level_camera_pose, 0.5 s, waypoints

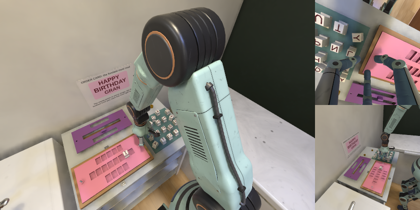R -77 640 351, 0 100 -1, -89 0 -46, 38, tips 0 -27 147, 23 13 146, -24 13 146. Base. Camera 1544, 0 73 68, 100 0 0
R481660338500600499411500454038t500500500i500500500m500500500 B500500500

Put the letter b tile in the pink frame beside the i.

R520664365500600501403500476038
